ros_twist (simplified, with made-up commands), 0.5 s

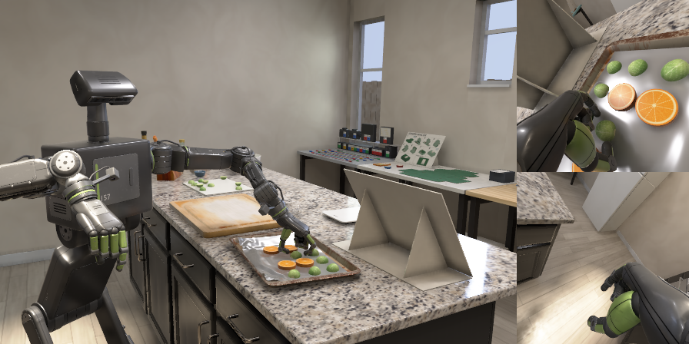R 428 -284 170, 0 0 -100, 100 0 0, 30, tips 15 15 125, 15 78 125, 7 44 74, -9 41 66, -21 39 60. L 530 344 8, 0 1 -100, -94 -34 -1, 28, tips 16 -17 108, 16 -76 108, 6 -43 69, -10 -42 60, -22 -41 54. Base. Camera 1210 -852 534, -56 81 -18, 82 57 0

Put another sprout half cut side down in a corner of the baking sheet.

right_twist: {linear: {x: 0.000, y: 0.000, z: 0.000}, angular: {x: 0.00, y: 0.00, z: 0.00}}
right_gripper: {position: 0.030}
right_thumb: {thumb_x: 0.000, thumb_y: 0.000, thumb_z: 0.000}
right_index: {index_x: 0.000, index_y: 0.000, index_z: 0.000}
right_middle: {middle_x: 0.000, middle_y: 0.000, middle_z: 0.000}
right_ring: {ring_x: 0.000, ring_y: 0.000, ring_z: 0.000}
right_little: {little_x: 0.000, little_y: 0.000, little_z: 0.000}
left_twist: {linear: {x: -0.001, y: 0.000, z: 0.067}, angular: {x: 0.00, y: 0.00, z: 0.00}}
left_gripper: {position: 0.026}
left_thumb: {thumb_x: 0.000, thumb_y: 0.001, thumb_z: -0.002}
left_index: {index_x: 0.000, index_y: 0.003, index_z: -0.001}
left_middle: {middle_x: 0.000, middle_y: 0.000, middle_z: 0.004}
left_ring: {ring_x: 0.000, ring_y: 0.001, ring_z: 0.005}
left_little: {little_x: 0.001, little_y: 0.003, little_z: 0.008}
cmd_vel: {linear: {x: 0.000, y: 0.000}, angular: {z: 0.000}}
